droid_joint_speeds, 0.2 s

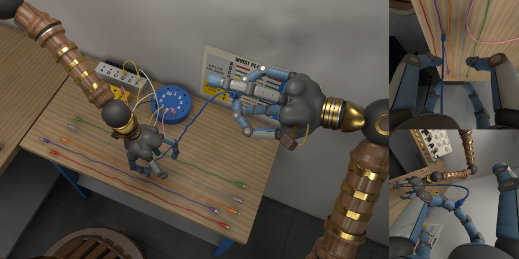R joints 58 68 -47 98 136 -97 17, 587 -245 650, -20 92 -34, 85 34 40, 6, tips 0 -12 162, 117 0 177, 0 14 163, -125 0 173. L joints 27 90 -122 121 57 -38 -14, 517 -74 152, 10 -44 -89, 55 77 -32, 80, tips 0 50 179, 50 0 178, 0 -49 179, -49 0 179. Torso joints 511. Base. Camera 214 -379 1243, 39 23 -89, 59 -81 5

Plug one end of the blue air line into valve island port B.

[0.00, 0.00, 0.00, 0.01, 0.00, 0.01, 0.01, 1.00, 0.000, 0.000, 0.000, 0.000, 0.000, 0.000, 0.000, 0.000, 0.000, 0.000, 0.000, 0.000, 0.00, 0.00, 0.00, 0.00, 0.00, 0.00, 0.00, 0.59, 0.000, 0.000, 0.000, 0.000, 0.000, 0.000, 0.000, 0.000, 0.000, 0.000, 0.000, 0.000, 0.000, 0.000, 0.000, 0.00]
